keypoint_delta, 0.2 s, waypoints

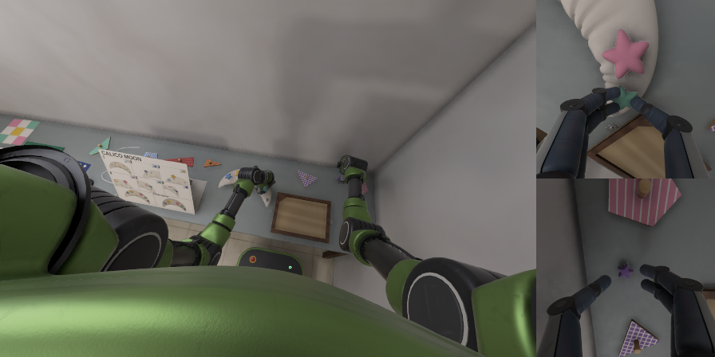R 394 931 465, 11 99 -2, -9 -1 -100, 40, tips 0 -29 145, 12 28 147, -12 28 147. L -15 923 387, -1 100 1, 85 0 52, 13, tips 0 15 144, 12 -15 146, -12 -14 146. Base. Head 11 64. Camera 985, 0 90 43, 100 0 0

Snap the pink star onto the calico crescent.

R500500500500500495500500504t500500500i500500500m500501500 L500511500490501493512501506t500473485i500524489m500523489 B500500500
